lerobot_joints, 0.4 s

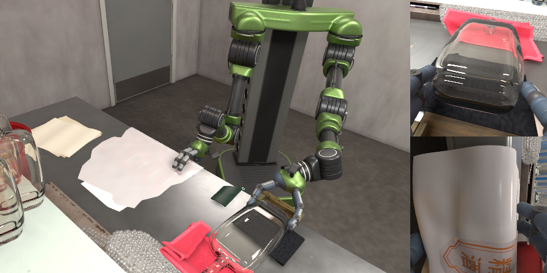R joints 28 12 124 -5 -109 8, 557 -513 722, 72 -58 -38, 29 -24 93, 88, tips 0 -53 145, 12 53 147, -12 53 147. L joints -26 67 27 70 -61 28, 819 -286 806, 69 -63 -35, -67 -74 0, 103, tips 0 60 146, 12 -59 147, -12 -60 147. Torso joints 268. Camera 1350 -570 1403, -83 13 -55, 11 99 7
{"right_j1.pos": 28.2, "right_j2.pos": 12.1, "right_j3.pos": 124.2, "right_j4.pos": -5.0, "right_j5.pos": -108.6, "right_j6.pos": 7.8, "right_grip.pos": 70, "right_thumb_x.pos": 0.0, "right_thumb_y.pos": -52.6, "right_thumb_z.pos": 145.4, "right_index_x.pos": 11.5, "right_index_y.pos": 52.5, "right_index_z.pos": 146.5, "right_middle_x.pos": -11.5, "right_middle_y.pos": 52.5, "right_middle_z.pos": 146.5, "left_j1.pos": -26.4, "left_j2.pos": 67.2, "left_j3.pos": 26.9, "left_j4.pos": 69.6, "left_j5.pos": -60.6, "left_j6.pos": 27.7, "left_grip.pos": 82, "left_thumb_x.pos": 0.0, "left_thumb_y.pos": 60.4, "left_thumb_z.pos": 145.9, "left_index_x.pos": 11.5, "left_index_y.pos": -58.9, "left_index_z.pos": 146.9, "left_middle_x.pos": -11.5, "left_middle_y.pos": -60.0, "left_middle_z.pos": 146.8, "t1.pos": 267.9}

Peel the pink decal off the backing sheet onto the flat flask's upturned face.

{"right_j1.pos": 25.9, "right_j2.pos": 12.6, "right_j3.pos": 122.7, "right_j4.pos": -6.0, "right_j5.pos": -108.4, "right_j6.pos": 9.5, "right_grip.pos": 89, "right_thumb_x.pos": 0.0, "right_thumb_y.pos": -69.1, "right_thumb_z.pos": 146.4, "right_index_x.pos": 11.5, "right_index_y.pos": 66.2, "right_index_z.pos": 148.6, "right_middle_x.pos": -11.5, "right_middle_y.pos": 65.4, "right_middle_z.pos": 148.7, "left_j1.pos": -26.4, "left_j2.pos": 67.3, "left_j3.pos": 26.6, "left_j4.pos": 69.7, "left_j5.pos": -60.4, "left_j6.pos": 27.6, "left_grip.pos": 70, "left_thumb_x.pos": 0.0, "left_thumb_y.pos": 51.0, "left_thumb_z.pos": 146.8, "left_index_x.pos": 11.5, "left_index_y.pos": -53.0, "left_index_z.pos": 148.5, "left_middle_x.pos": -11.5, "left_middle_y.pos": -50.1, "left_middle_z.pos": 148.3, "t1.pos": 267.6}
